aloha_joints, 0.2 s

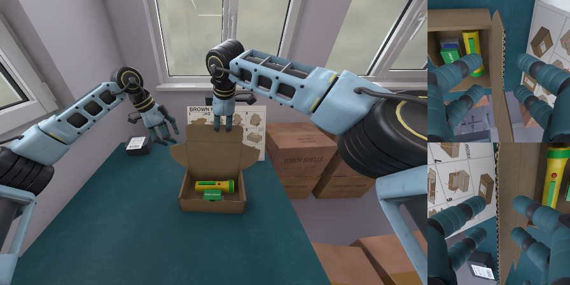R joints 118 1 -97 55 -81 87 52, 590 22 310, 38 1 -93, -93 -4 -38, 25, tips 19 -20 131, 19 21 131, -19 21 131, -19 -21 131. L joints 92 46 -68 79 -82 94 39, 570 214 257, 17 -33 -93, 98 8 15, 31, tips 19 24 131, 19 -24 131, -19 -23 131, -19 24 131. Torso joints 574. Base. Head 6 35. Camera 142 10 551, 81 8 -58, 10 -100 0
[1.612, 0.800, -1.182, 1.381, -1.439, 1.647, 0.674, 0.28, 0.019, 0.024, 0.131, 0.019, -0.024, 0.131, -0.019, -0.023, 0.131, -0.019, 0.024, 0.131, 2.061, 0.011, -1.696, 0.965, -1.411, 1.518, 0.907, 0.22, 0.019, -0.020, 0.131, 0.019, 0.021, 0.131, -0.019, 0.021, 0.131, -0.019, -0.021, 0.131, 0.574, 0.000, 0.000, 0.000, 0.099, 0.617]

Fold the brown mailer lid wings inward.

[1.612, 0.801, -1.181, 1.382, -1.439, 1.647, 0.675, 0.28, 0.019, 0.024, 0.131, 0.019, -0.024, 0.131, -0.019, -0.024, 0.132, -0.019, 0.024, 0.131, 2.040, 0.022, -1.701, 0.988, -1.411, 1.505, 0.917, 0.14, 0.019, -0.015, 0.131, 0.019, 0.016, 0.131, -0.019, 0.016, 0.131, -0.019, -0.016, 0.131, 0.574, 0.000, 0.000, 0.000, 0.101, 0.618]
